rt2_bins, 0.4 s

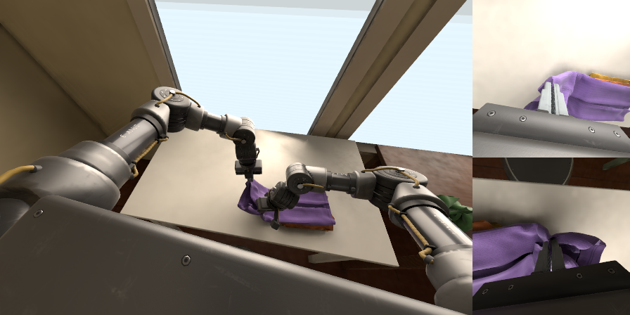R 363 -40 77, 0 24 -97, -33 92 23, 5. L 477 41 124, -2 -15 -99, 20 -97 15, 4. Base. Head 14 54. Camera 121 18 788, 56 14 -81, 25 -97 0

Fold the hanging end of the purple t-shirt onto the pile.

0 131 114 148 143 130 130 245 133 103 160 121 126 128 245 128 128 128 128 128
